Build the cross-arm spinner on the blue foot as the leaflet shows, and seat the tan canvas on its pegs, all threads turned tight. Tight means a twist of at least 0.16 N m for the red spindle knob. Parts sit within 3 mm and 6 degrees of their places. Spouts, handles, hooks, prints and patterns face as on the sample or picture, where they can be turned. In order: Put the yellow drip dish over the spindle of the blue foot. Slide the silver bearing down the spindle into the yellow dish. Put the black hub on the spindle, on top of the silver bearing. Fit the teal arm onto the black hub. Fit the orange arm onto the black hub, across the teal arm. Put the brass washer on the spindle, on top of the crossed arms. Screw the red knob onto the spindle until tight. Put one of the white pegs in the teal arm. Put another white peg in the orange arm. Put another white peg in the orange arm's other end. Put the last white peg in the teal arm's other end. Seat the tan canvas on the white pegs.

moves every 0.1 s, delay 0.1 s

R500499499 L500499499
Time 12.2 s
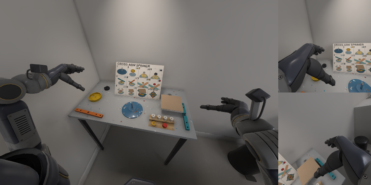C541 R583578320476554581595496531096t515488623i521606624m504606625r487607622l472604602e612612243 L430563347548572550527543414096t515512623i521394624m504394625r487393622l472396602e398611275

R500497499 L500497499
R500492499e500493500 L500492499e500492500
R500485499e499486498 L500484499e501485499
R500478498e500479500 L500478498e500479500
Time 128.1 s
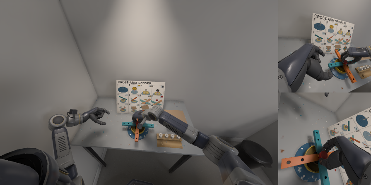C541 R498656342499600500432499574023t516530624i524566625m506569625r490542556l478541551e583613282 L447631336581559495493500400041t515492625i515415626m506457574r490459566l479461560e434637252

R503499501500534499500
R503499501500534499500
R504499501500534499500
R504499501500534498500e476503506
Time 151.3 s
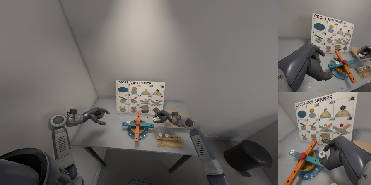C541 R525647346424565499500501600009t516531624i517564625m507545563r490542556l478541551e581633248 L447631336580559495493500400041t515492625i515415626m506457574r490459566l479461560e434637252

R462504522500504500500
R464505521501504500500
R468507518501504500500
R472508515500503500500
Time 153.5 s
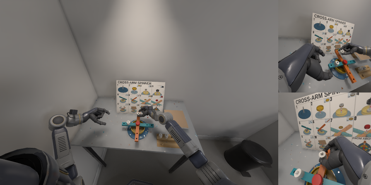C541 R500653360425566505508502600009t516531624i517564625m507545563r490542556l478541551e576629263 L447631336581559495493500400041t515492625i515415626m506457574r490459566l479461560e434637252

R500503499
R500503499
R501504499
R501504498
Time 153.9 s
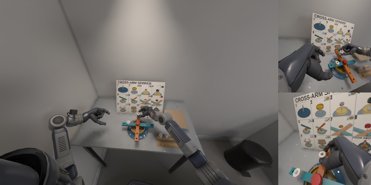C541 R500654360425566504507502600009t516531624i517564625m507545563r490542556l478541551e575629263 L447631336581559495493500400041t515492625i515415626m506457574r490459566l479461560e434637252

R501504498
R500504499
R500503499
R500502499500500500500
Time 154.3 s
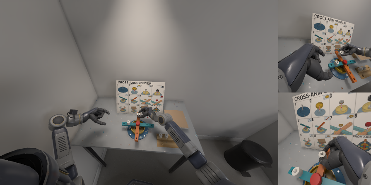C541 R500656361425566505508502600009t517531624i517564625m507545563r490542556l478541551e575629263 L447631336581559495493500400041t515492625i515415626m506457574r490459566l479461560e434637252

hold
R500501498
hold
R501504498
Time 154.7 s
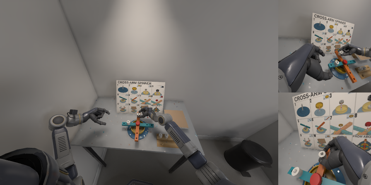C541 R500656361425566505508501600009t518531624i517564625m507545563r490542556l478541551e575629263 L447631336581559495493500400041t515492625i515415626m506457574r490459566l479461560e434637252

R501508498500501500500e502500500
R501511498
R500512498
R500513498
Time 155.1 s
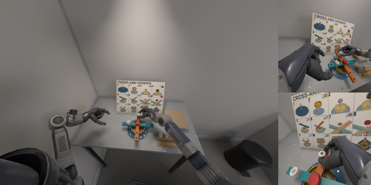C541 R501658361424565506509501600009t520531624i517564625m507545563r490542556l478541551e576629263 L447631336581559495493500400041t515492625i515415626m506457574r490459566l479461560e434637252

R499512498
R500511497
R500512497t498528489r500501499l500501500
hold
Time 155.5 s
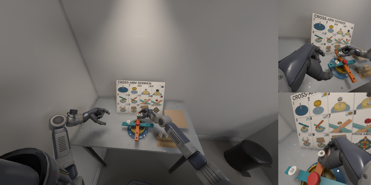C541 R501659362424565507509500600009t522531624i518563625m507545563r490542556l478541551e576630263 L447631337581559495493500400041t515492625i515415626m506457574r490459566l479461560e434637253

R499511497
R499506497
R499502497
R499500498
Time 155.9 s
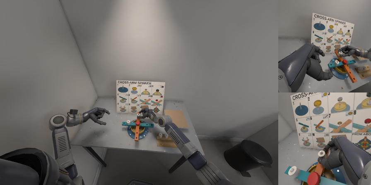C541 R501658361424565506509501600009t521530624i517563625m507545563r490543556l478542551e575630263 L447631337581559495493500400041t515492625i515415626m506457574r490459566l479461560e434637252

R499498498t499522493i502478492
R500498497t500508498i500492498
R500498498t501500500i500501500
Rt502498500i501502500
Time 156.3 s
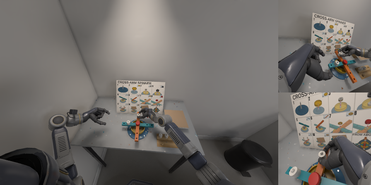C541 R501658360425566506509501600011t519529624i517565625m507545563r490543556l478542551e575629262 L447631336581559495493500400041t515492625i515415626m506457574r490459566l479461560e434637252

Rt501497500i501502500
hold
Ri500501500
R501497499t499498500i499500500m500499503r500499502l500499501
